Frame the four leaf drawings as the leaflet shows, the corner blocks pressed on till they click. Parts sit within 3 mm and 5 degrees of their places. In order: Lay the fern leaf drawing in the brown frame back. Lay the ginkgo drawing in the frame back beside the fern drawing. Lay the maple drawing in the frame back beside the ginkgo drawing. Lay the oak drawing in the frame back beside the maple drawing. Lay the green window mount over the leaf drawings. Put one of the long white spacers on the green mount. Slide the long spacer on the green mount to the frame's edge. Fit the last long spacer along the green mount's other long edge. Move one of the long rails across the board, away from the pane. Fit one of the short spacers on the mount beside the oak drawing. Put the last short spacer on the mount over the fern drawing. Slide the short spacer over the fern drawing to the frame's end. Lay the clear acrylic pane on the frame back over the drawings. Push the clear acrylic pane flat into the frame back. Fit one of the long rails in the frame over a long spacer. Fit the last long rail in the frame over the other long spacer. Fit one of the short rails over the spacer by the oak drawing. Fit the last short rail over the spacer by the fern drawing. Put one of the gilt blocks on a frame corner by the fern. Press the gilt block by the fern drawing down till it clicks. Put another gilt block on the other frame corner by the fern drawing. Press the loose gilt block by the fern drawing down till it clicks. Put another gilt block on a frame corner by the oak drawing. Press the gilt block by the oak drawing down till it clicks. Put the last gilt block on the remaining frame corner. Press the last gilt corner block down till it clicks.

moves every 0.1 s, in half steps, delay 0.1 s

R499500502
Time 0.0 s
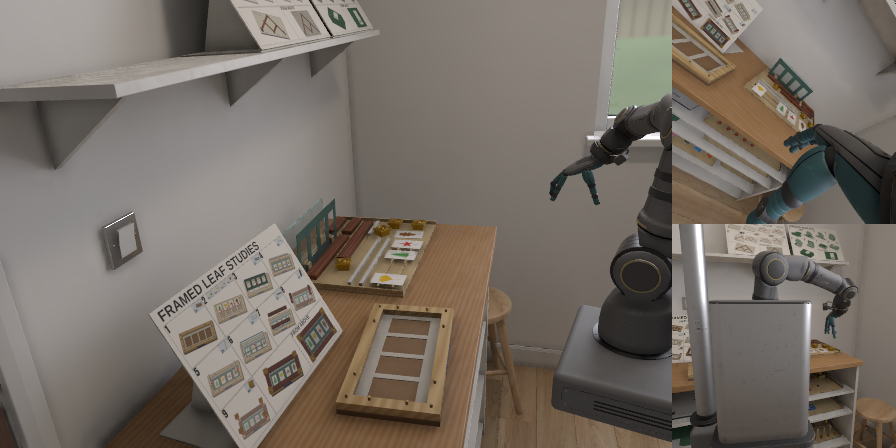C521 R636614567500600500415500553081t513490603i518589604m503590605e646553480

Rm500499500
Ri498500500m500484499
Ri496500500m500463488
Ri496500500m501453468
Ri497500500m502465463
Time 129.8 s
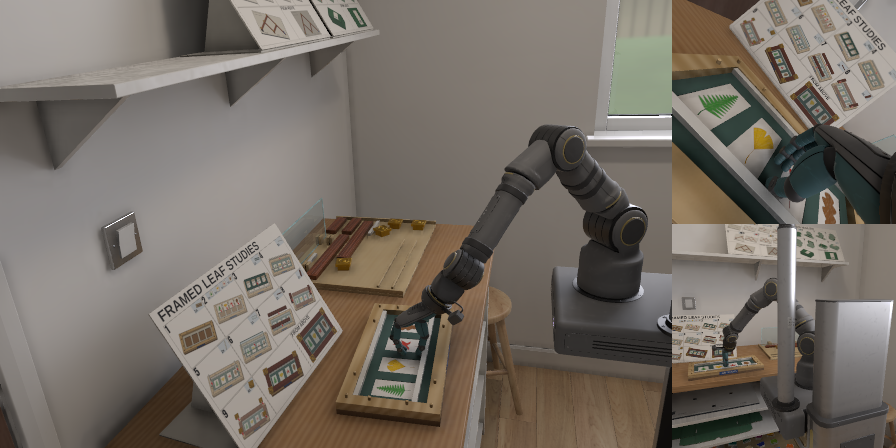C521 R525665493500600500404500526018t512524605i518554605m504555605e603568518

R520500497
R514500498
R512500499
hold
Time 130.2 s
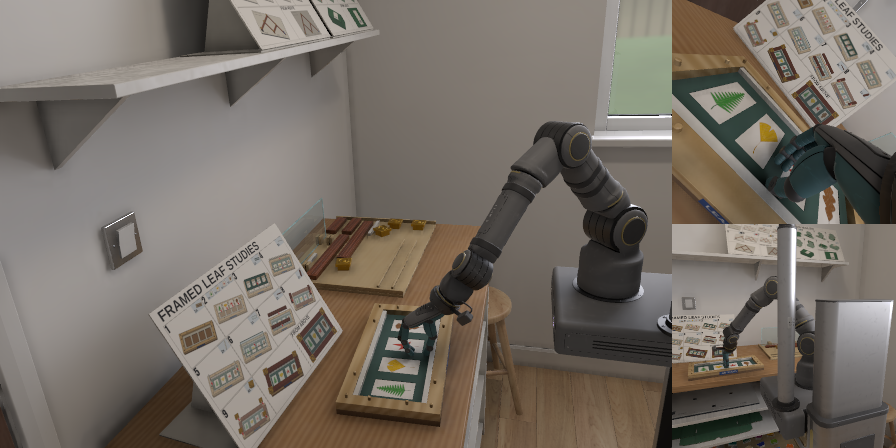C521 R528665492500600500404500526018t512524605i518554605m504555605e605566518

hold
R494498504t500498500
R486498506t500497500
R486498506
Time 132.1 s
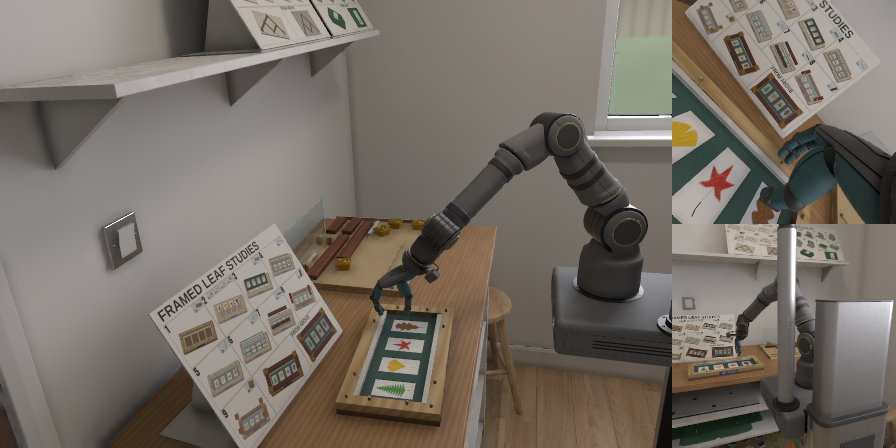C521 R516653518501600500404501528042t512512604i518566605m504567605e606564529

R447488635
R447492635500504500500
R449498635499504502500
R449502635499504502500
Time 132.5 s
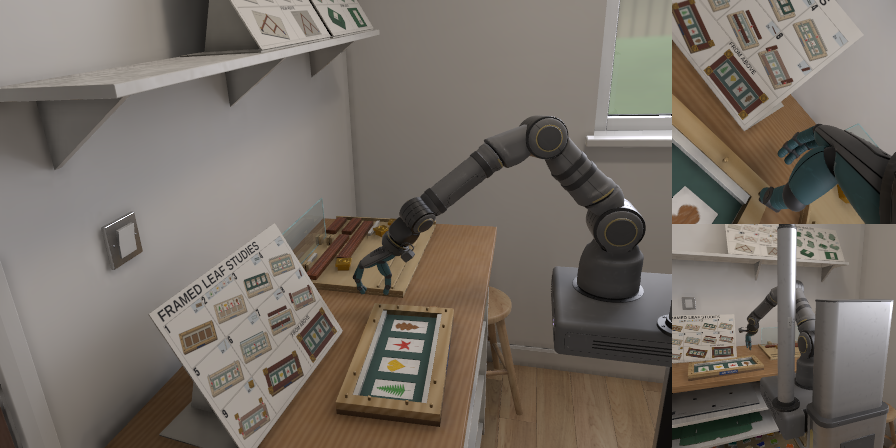C521 R507651540501600500405501530042t512512604i518566605m504567605e603567539

R450504634
R450506632500504500500
R454508625
R461506603
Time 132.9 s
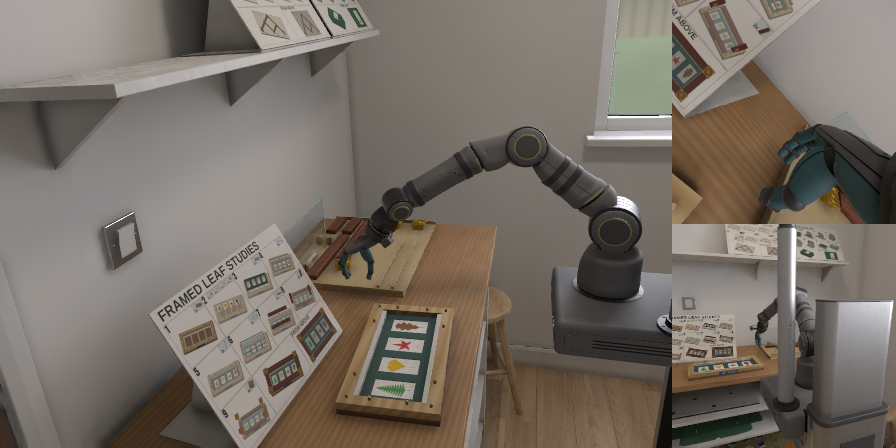C521 R499652562501600500405501532042t512512604i518567605m504567605e597575550

R472506578501502503500
R483502545
hold
R498500508
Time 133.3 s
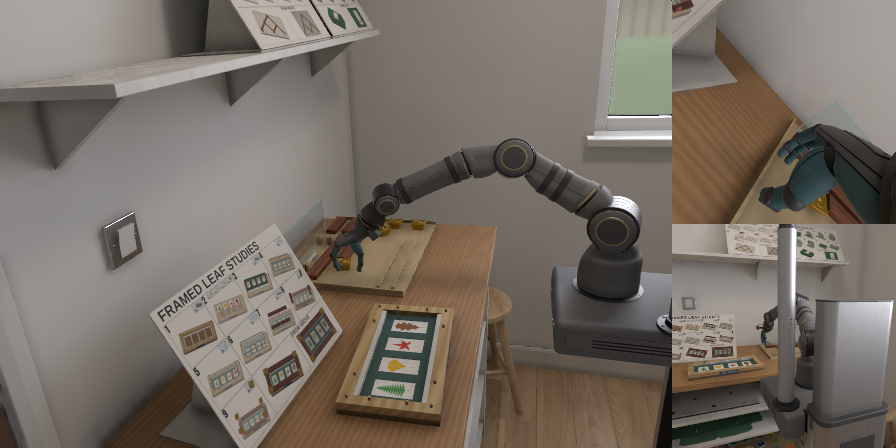C521 R494653574500600500406500533042t512512604i518567605m504567605e594583557

hold
hold
R500498500
B502497500
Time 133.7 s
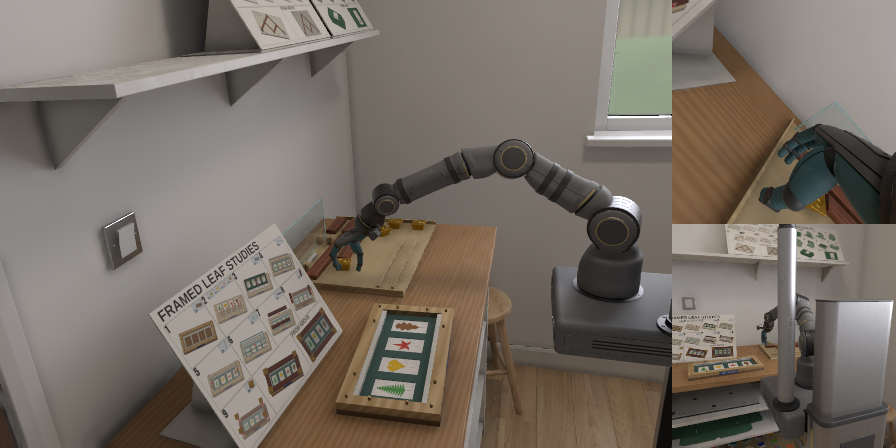C521 R494653575500600500406500533042t512512604i518567605m504567605e594584558

B507487500
B514474501
B521462501
B525453501
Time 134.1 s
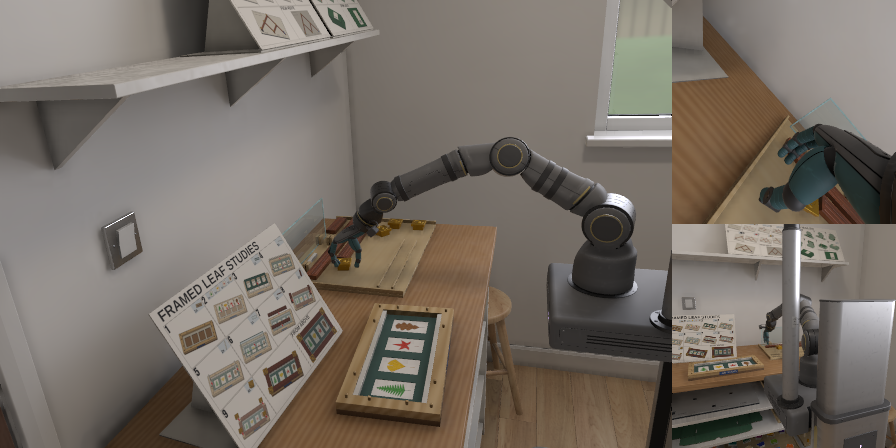C521 R492653582500600501406500533042t512512604i518567605m504567605e593584563

B528448501
B528448501
B526453500
B521461500
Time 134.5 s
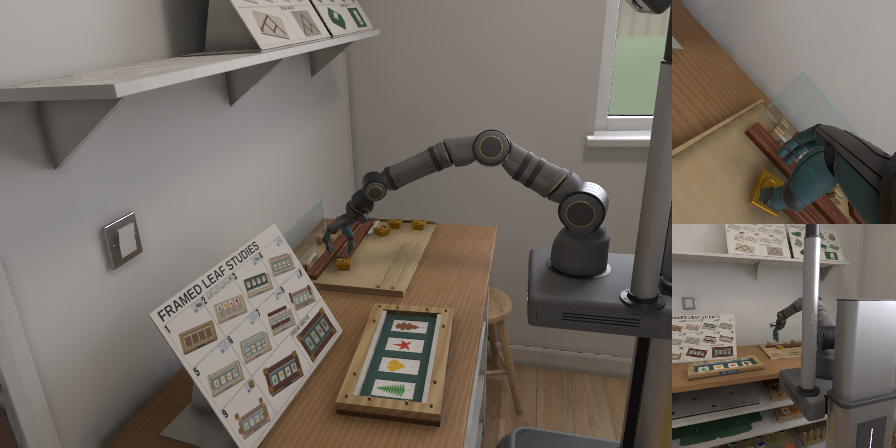C521 R488653606500600500406500533042t512512604i518567605m504567605e589584586

B515473500
R502498496 B507486501
hold
hold
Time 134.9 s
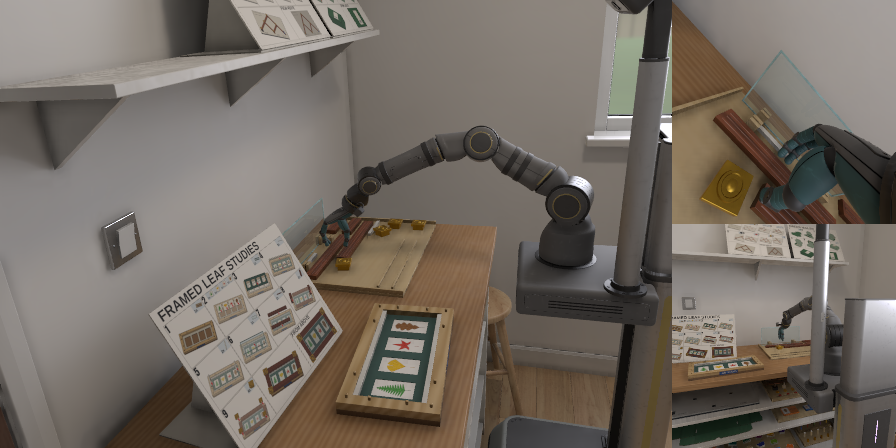C521 R486653617500600500406500533042t512512604i518567605m504567605e586584600

hold
hold
R480494508
R461490514
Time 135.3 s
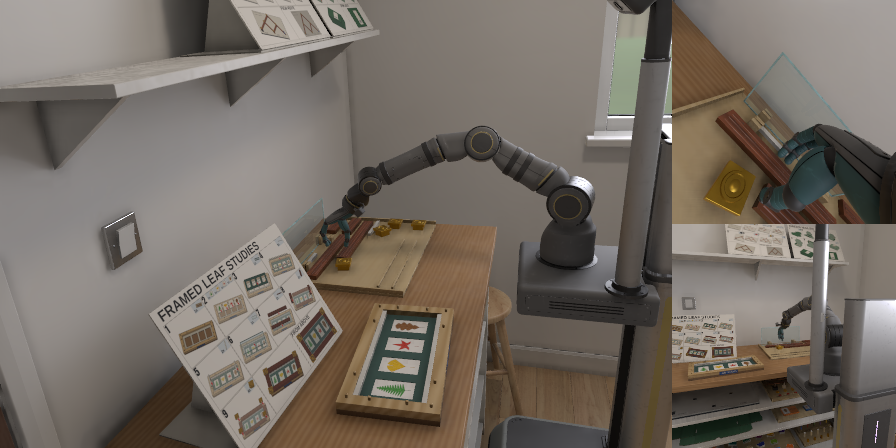C521 R486653616500600500406500533042t512512604i518567605m504567605e586584599

R444496521
R443508523
R460524518
R479532510
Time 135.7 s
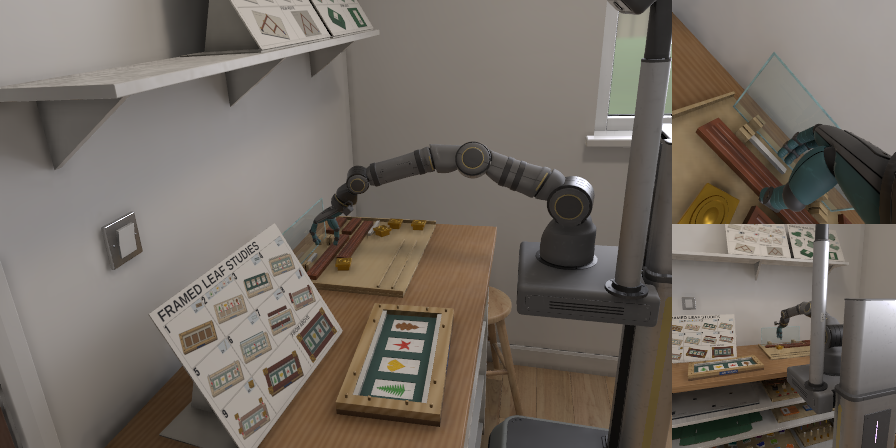C521 R478653619500600500406500533042t512512604i518567605m504567605e581594599

R494526504
hold
hold
hold
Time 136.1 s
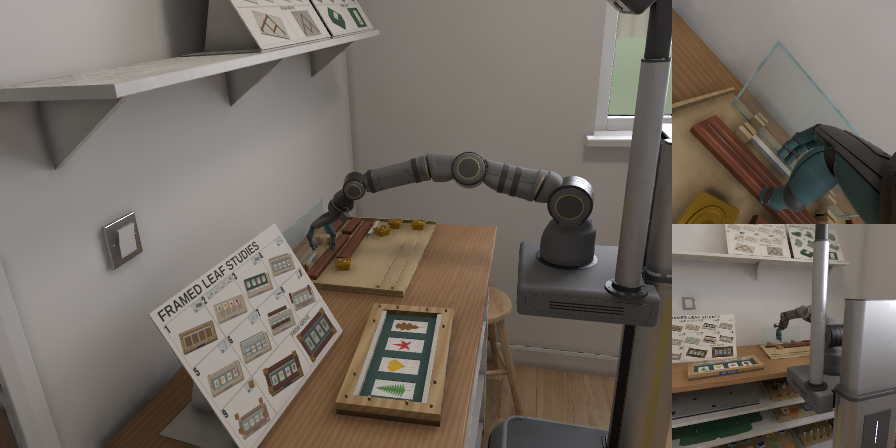C521 R476657620500600500406500533042t512512604i518567605m504567605e578600598

R501498503
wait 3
R500516500498502499500
R500532500
R500544500
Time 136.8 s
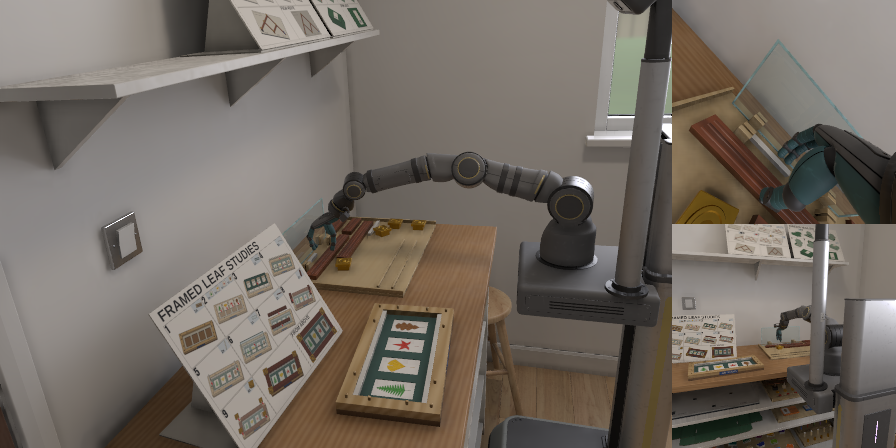C521 R476658620500600500406500533042t512512604i518567605m504567605e578600598

R501542503
R501536503
R502528501
R500518500
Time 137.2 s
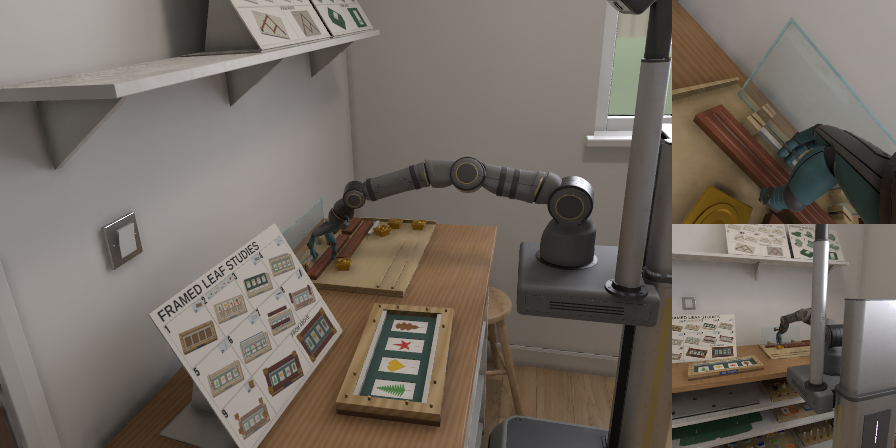C521 R476665620500600500406501534042t512512604i518567605m504567605e577604598

hold
hold
hold
hold
hold
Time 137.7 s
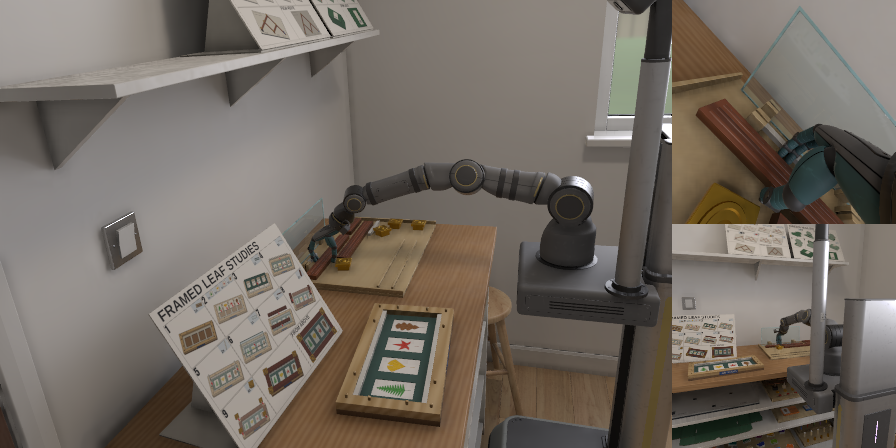C521 R476667620500600500406500534042t512512604i518567605m504567605e577605598

hold
Rt500505500i500495500m500496500
hold
Rt500505500i500495500m500495500
Rt500504500i500495500m500496500
Rt500504500i500494500m500496500
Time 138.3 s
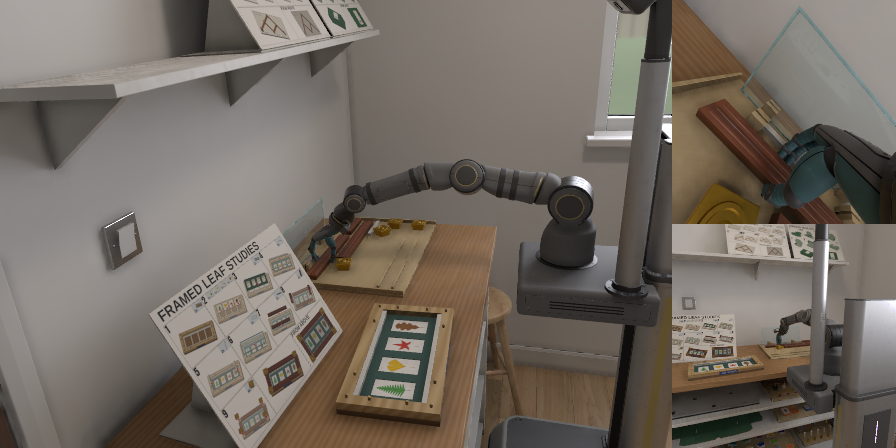C521 R476667620500600500406500534033t512516604i518562605m504562605e577605598

Rt500499500i500499500m500498500
Rt501509498i500494498m500498499
Rt502520495i499488496m500495498
Rt503528491i499483494m500493497
Ri499484495m500493498
R502488501i500483495m500492498
R502472501
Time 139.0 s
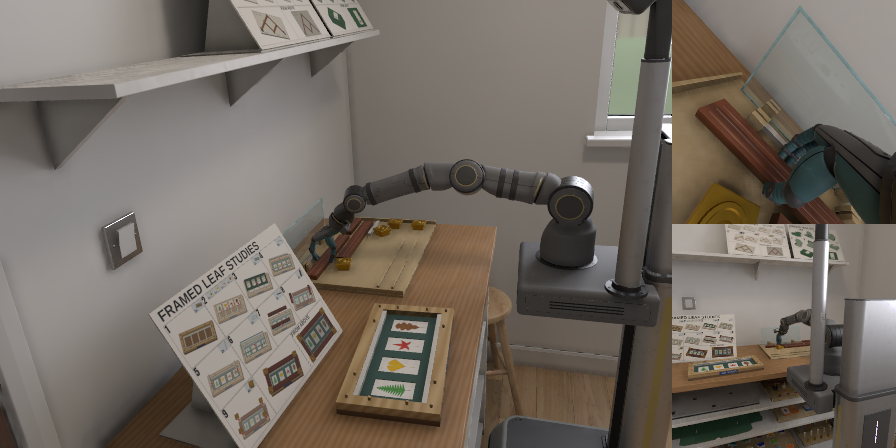C521 R476667620500600500406500534028t513519604i517559605m503560604e577605598

R502460501
R502456501
R502464501
hold
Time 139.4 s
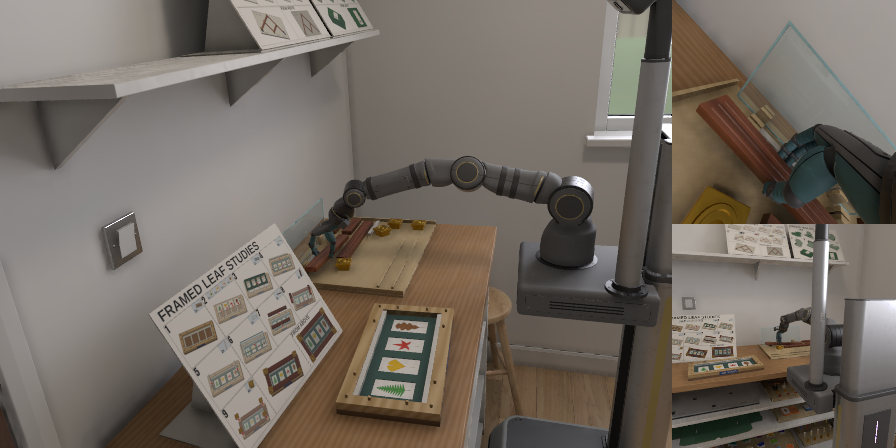C521 R476662620500600500406500534028t513519604i519559605m503560605e577602598

hold
hold
hold
R507474499
R514446494503500499500
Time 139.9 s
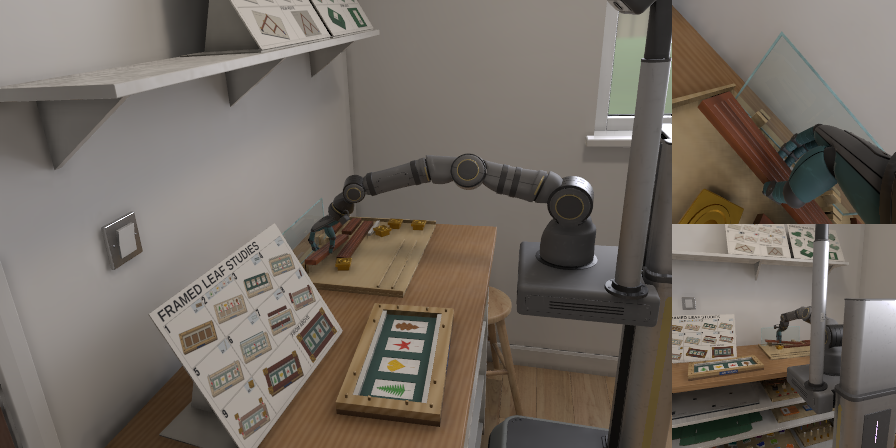C521 R476659620500600500406500534028t513519604i519559605m503560605e578601598

R524412492
R531392487504500497500
R536380487504500497500
R539374486504500497500
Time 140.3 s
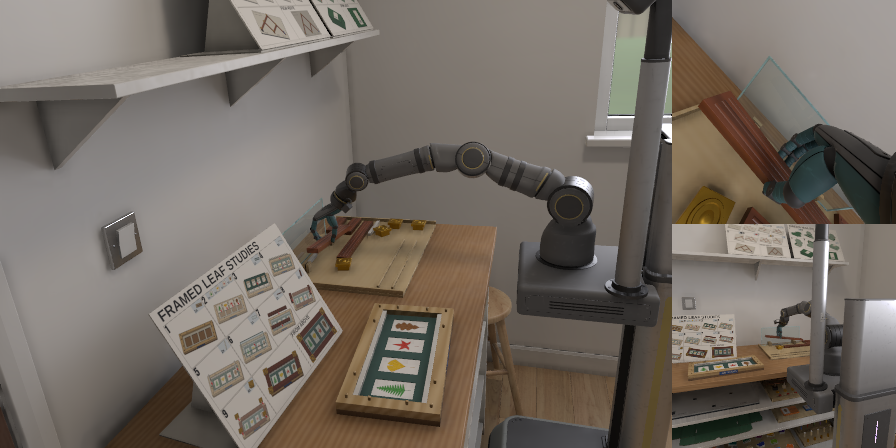C521 R479648619501600501406500534028t513519604i519559605m503560605e581592598

R540374484504500500500
R542376483504500500500
R555390476505500498500
R568416472506502496500e566426485
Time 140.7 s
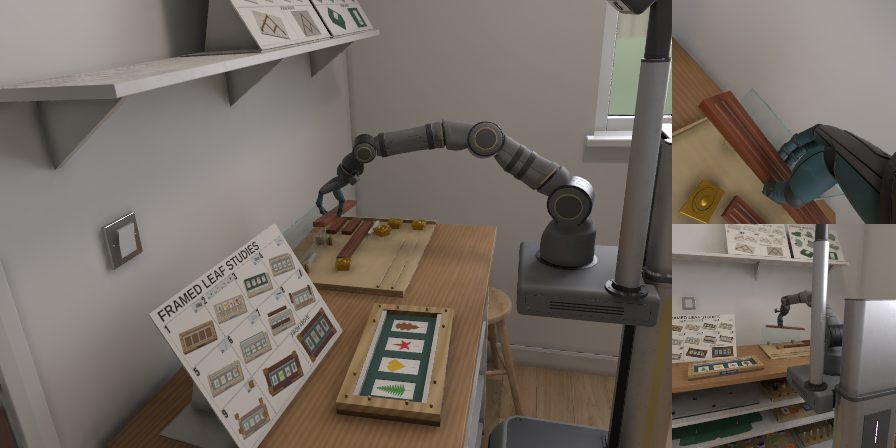C521 R485627616501600503406499534028t513519604i519559605m503560605e588579596

R574478470508502497500
R572542474508502497500
R561592477506500496500
R552614482505500496500
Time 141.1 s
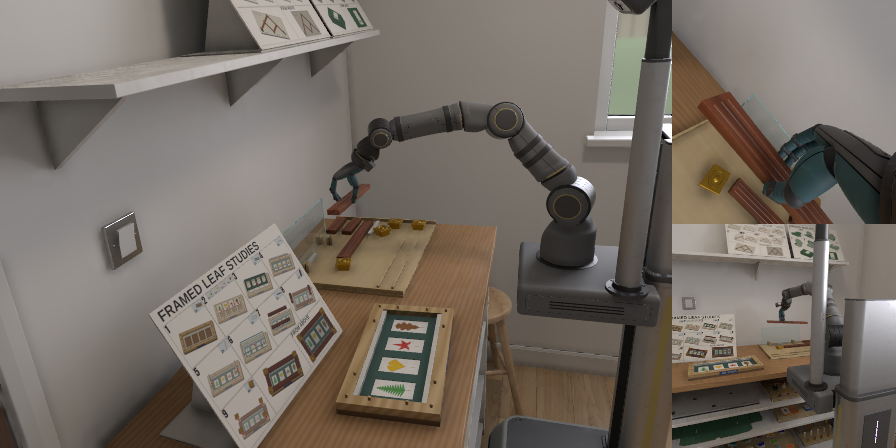C521 R497620612501600508406499535028t513519604i519559605m503560605e599567593

R545622483504500497500
R542624483504500497500m501491497
R540620484504500497500
R533612488504500497500
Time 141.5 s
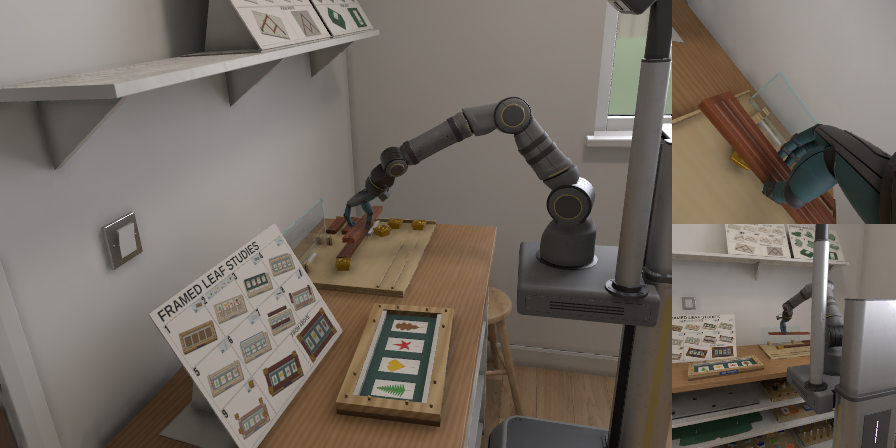C521 R505640609503599510406499535028t513519604i519559605m504560605e601564590

R522592491503500499500
R511570497
R503540499
hold
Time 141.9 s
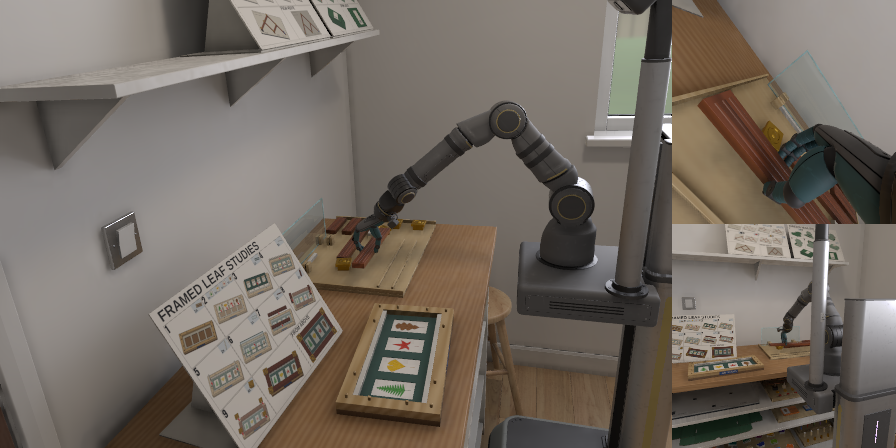C521 R509657607504599512406499535028t513519604i519559605m504560605e598566587

hold
hold
hold
hold
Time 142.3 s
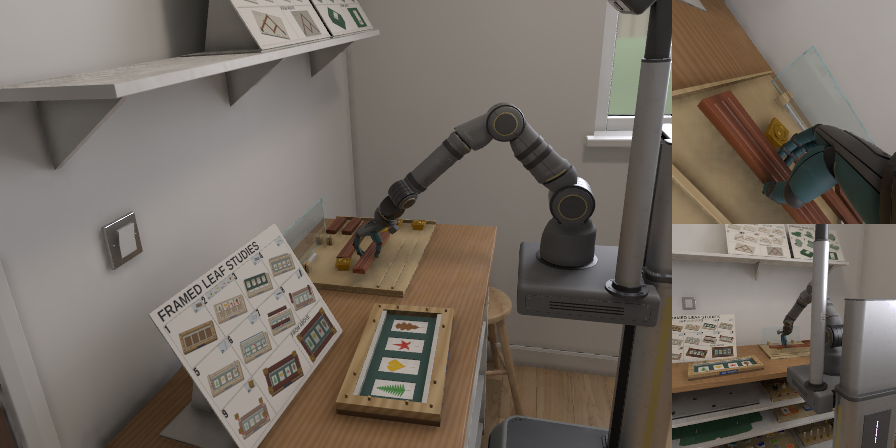C521 R509659607504599512406499535028t513519604i519559605m504560605e596567586

hold
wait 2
R500514500504502500500
R501528498510504498500
R501534498510502498500
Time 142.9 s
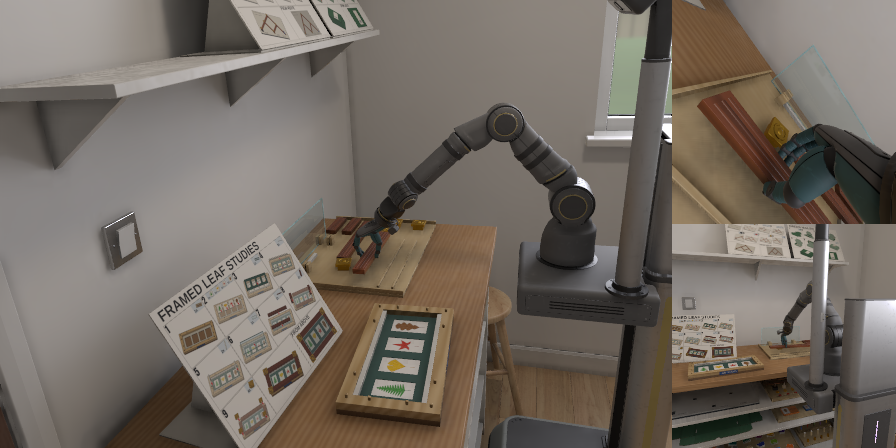C521 R509660607504599513406499535028t513519604i519559605m504560605e596567586

R500530500
R501520503
R501516503
hold
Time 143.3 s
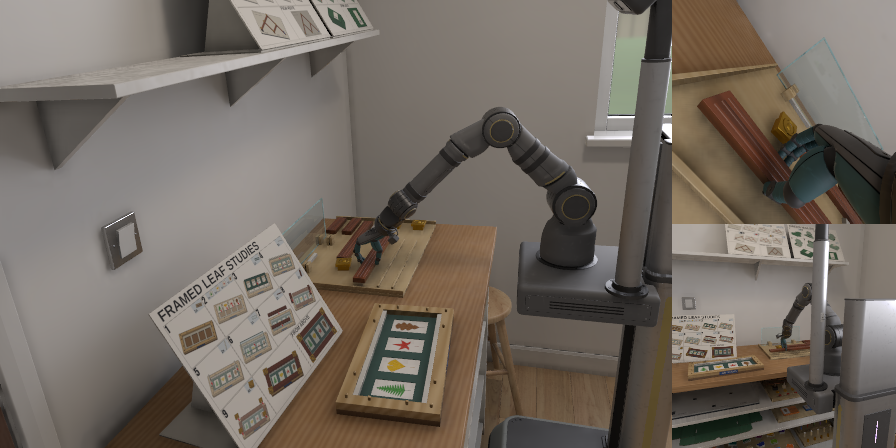C521 R509665607504599517407498536028t513519604i519559605m504560605e593569582

hold
hold
hold
Rt502513497i499491498m500495498
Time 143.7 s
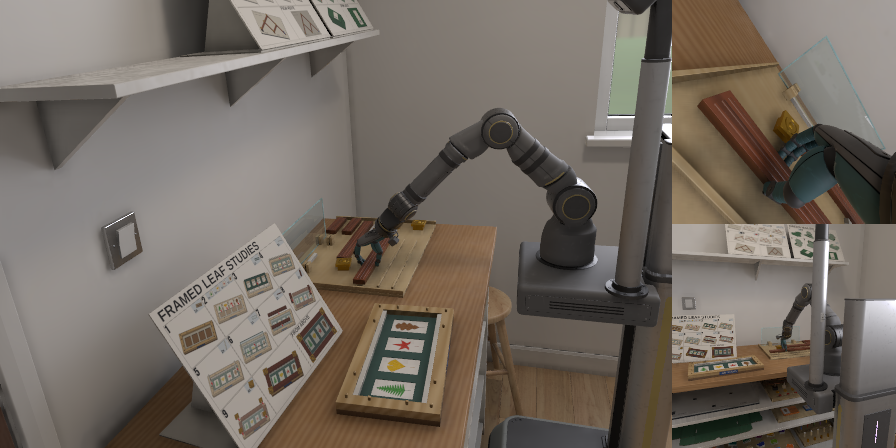C521 R509666607504598517407498536028t513519604i519559605m504560605e592570582

Rt499500500i500499500m500499500
Rt500499500i500501500m500501500
Rt500499500i500502500m500502500
Rt500499500i500502500m500503500
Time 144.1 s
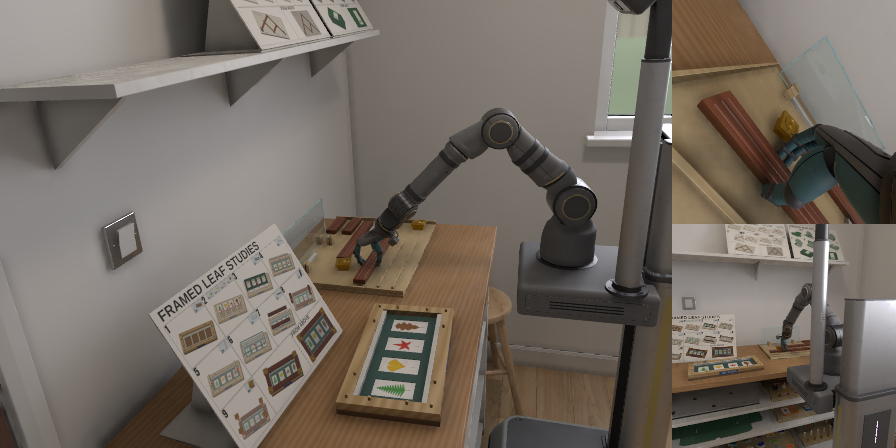C521 R509666607504598517407498536032t513516604i519561605m504561605e592570582

Rt500498500i500503500m500503500
R500500500t500495500i500505500m500505500
Rt500496500i499504500m499503500
hold
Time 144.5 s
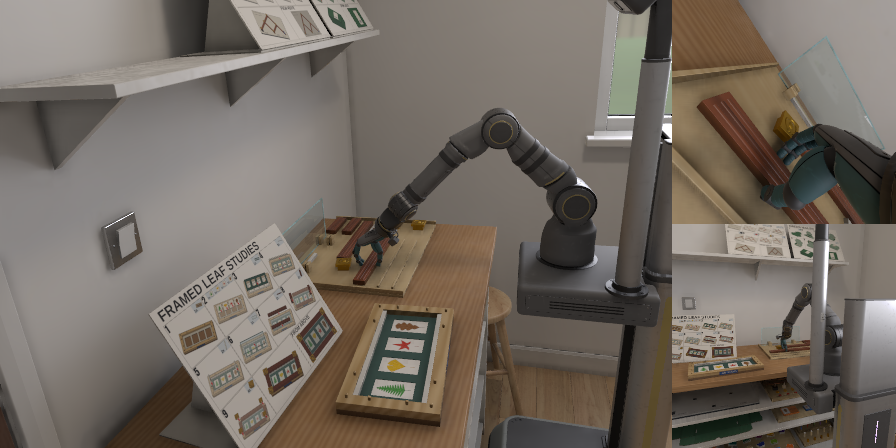C521 R509666607504598517407498536040t512513604i519565605m504566605e592570582

Ri499501500
R502492501
R502482501
R502472501
R499472502
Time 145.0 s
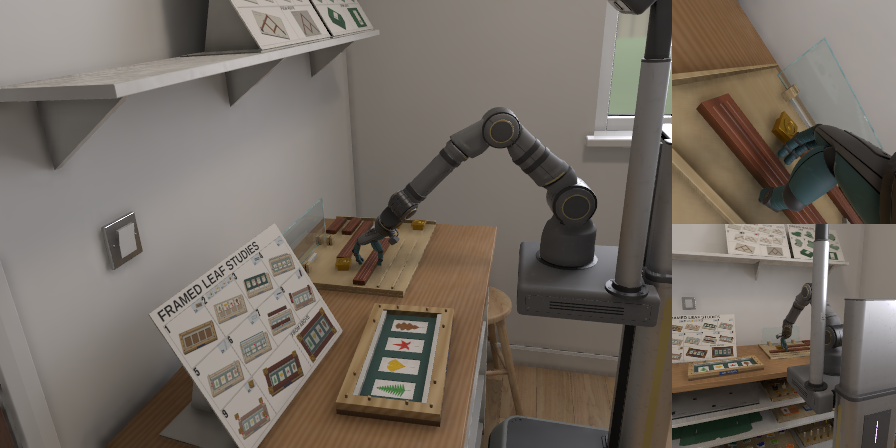C521 R509665607504598517407498536042t512512604i518566605m504566605e593569582

R499478502
R499486502
hold
hold
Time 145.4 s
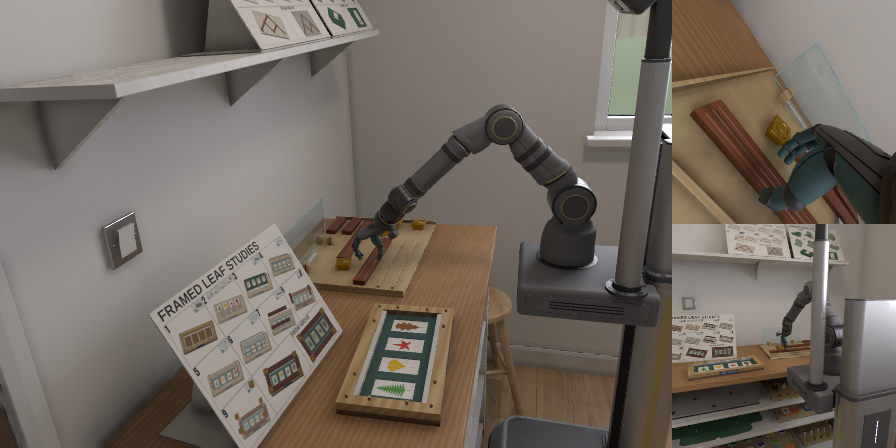C521 R509661607504598517407498536042t512511604i518566605m504566605e594568583

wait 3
Rt504502501i500504500m500501500
Rt524514499i501516499m500511502
Rt542533489i502534492m500532499
Rt541550474i504541483m500549489
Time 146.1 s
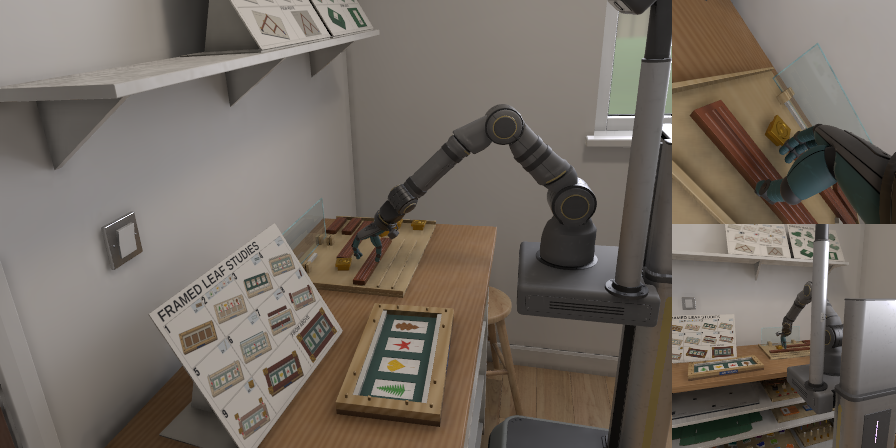C521 R509661607504598517407498536044t527518605i518577605m503573607e595568583

Rt518557463i503534481m500547481
Rt494547467i503521484m500530482
Rt487528480
Rt491511492i501505495m500505494
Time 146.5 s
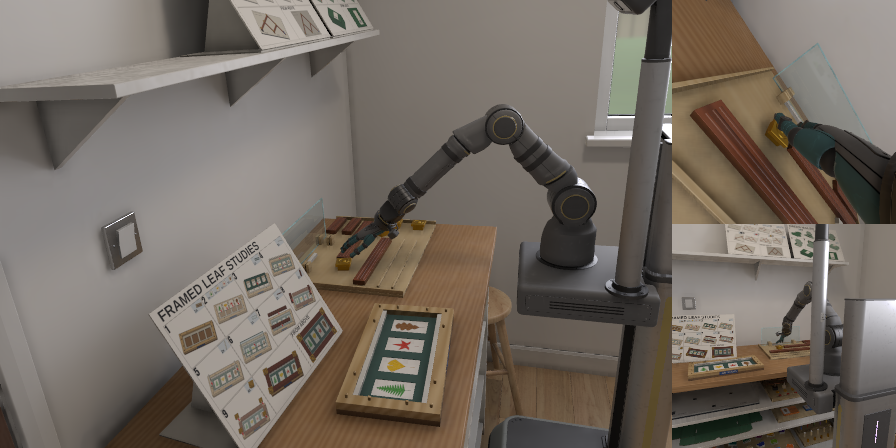C521 R509661607504598517407498536029t556579567i522617585m503625589e595568583

Rt494504498
R487494503496500500500t496502500
R464486509492500498500
R434478515486498497500t499501500
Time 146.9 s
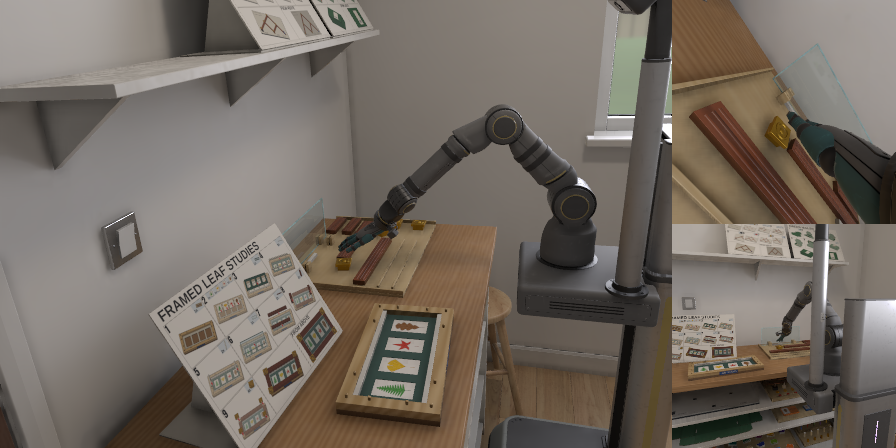C521 R508661607504599516407499536025t548587563i523621582m503628585e594568583

R407468520479498496500
R394466522475498496500
R392472523473498495500t498501500
R415494522479498498500t497501500
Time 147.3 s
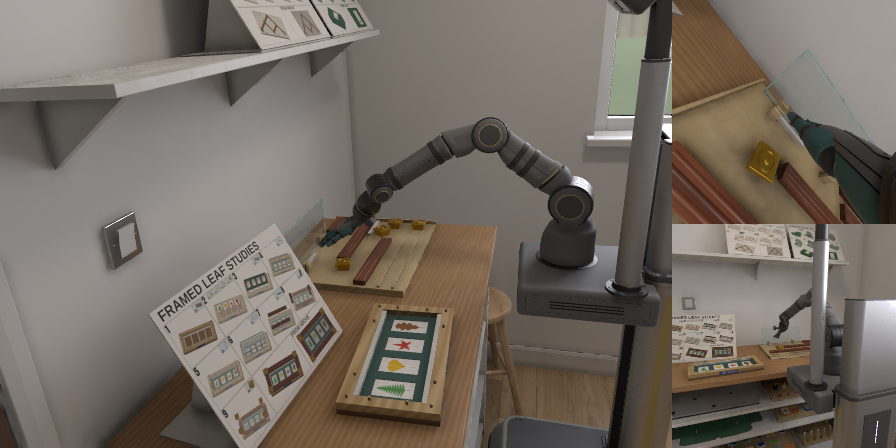C521 R493656609507600505406505535025t547587563i523621582m503629585e589576593

R450520515487498500500
R478530507t499500500
R495522502t502500500
hold
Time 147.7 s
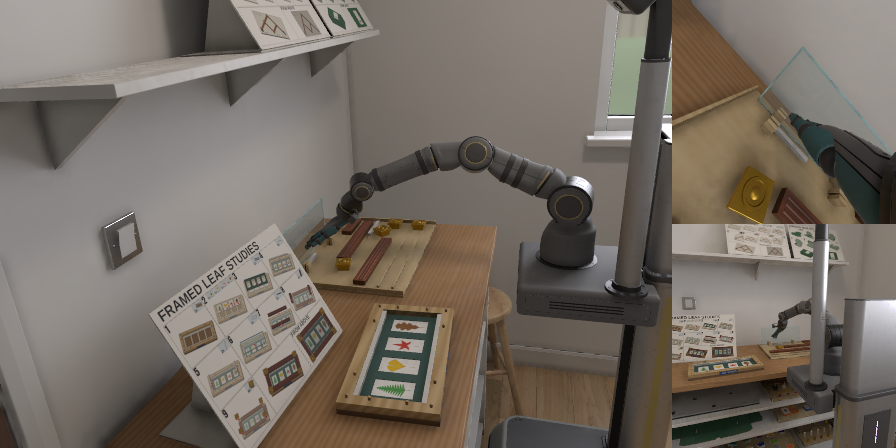C521 R484659611509600497406509533024t545588563i523621582m503629585e582590598

hold
Rt499501500
Rt499500500
Rt500500499
Rt501500500
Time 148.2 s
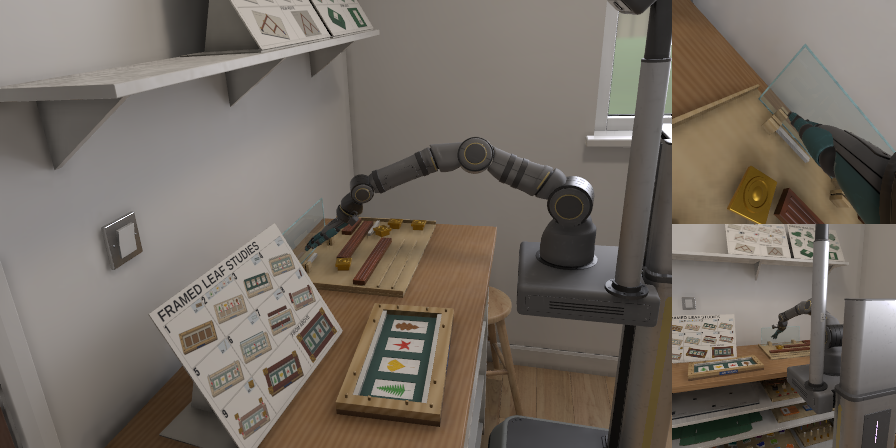C521 R484659611508600497406508533025t547587563i523621582m503629585e582590598

Rt500501500
hold
Rt501500500
Rt500500501
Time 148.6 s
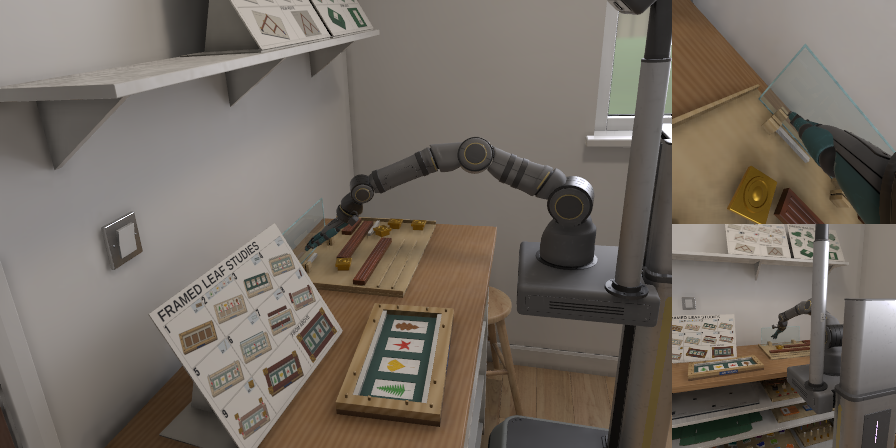C521 R484659611508600497406508533025t547587562i523621582m503629585e582590598

hold
Rt499500500
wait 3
R501516498
R501532498498500499500
R501544498
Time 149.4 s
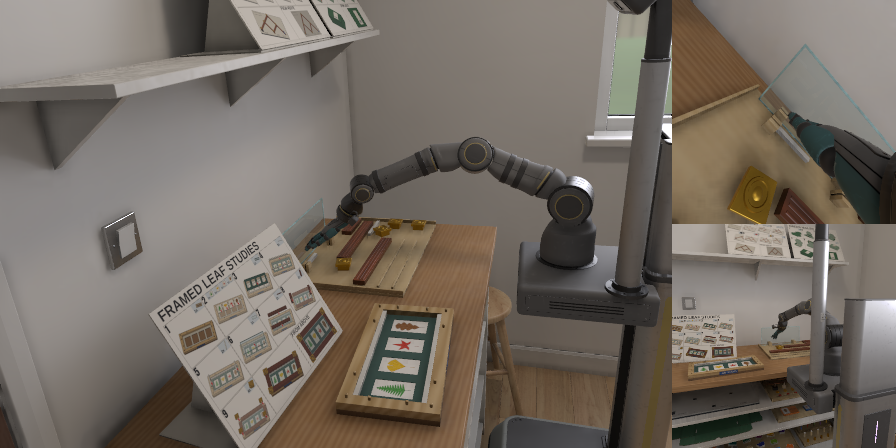C521 R484660611508600497406508533025t547587562i523621582m503629585e582590598

R500542500
R500534500
R499522502
R501514503e499510506
